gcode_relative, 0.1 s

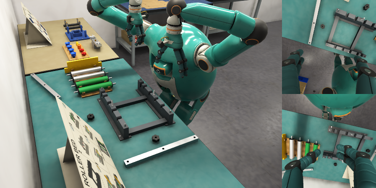R 294 -59 315, 0 0 -100, 0 100 0, 40, tips 0 -30 145, 12 27 146, -12 27 146. L 359 249 316, 1 0 -100, 0 -100 0, 126, tips 0 75 145, 12 -74 147, -12 -74 147. Base. Camera 1023 821 765, -55 -62 -56, -76 65 2

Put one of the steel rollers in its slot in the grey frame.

T1 G91 G1 X0.0 Y0.0 Z0.0 A0.0 B0.0 C0.0 S47.5
M100 (base) 1.2 -0.5 -0.1
